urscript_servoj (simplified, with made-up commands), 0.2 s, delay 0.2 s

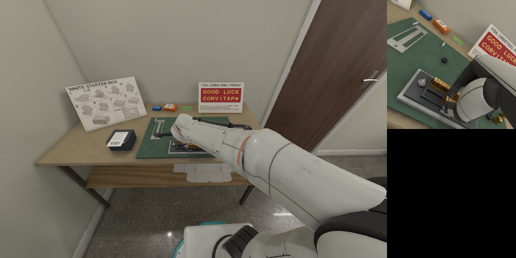R joints -28 -13 129 -53 39 52, 527 168 66, 10 -3 -99, 99 -8 11, 0, tips 21 51 176, 23 80 178, 9 64 89, -15 61 80, -31 60 72. Torso joints 313. Base. Head -3 40. Camera 26 153 590, 77 -3 -64, -4 -100 0
servoj([-0.4880, -0.2209, 2.2453, -0.9228, 0.6821, 0.9059])
rq_move(255)
set_thumb([0.021, 0.051, 0.176])
set_index([0.023, 0.080, 0.178])
set_middle([0.009, 0.064, 0.089])
set_ring([-0.015, 0.061, 0.080])
set_little([-0.031, 0.060, 0.072])
set_torso([0.313])
set_base([0.000, 0.000, 0.0000])
set_head([-0.0444, 0.6966])

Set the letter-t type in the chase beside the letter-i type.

servoj([-0.4658, -0.1905, 2.2033, -0.8402, 0.7142, 0.7924])
rq_move(254)
set_thumb([0.022, 0.065, 0.172])
set_index([0.025, 0.067, 0.173])
set_middle([0.009, 0.063, 0.090])
set_ring([-0.015, 0.060, 0.080])
set_base([0.000, 0.000, -0.0002])
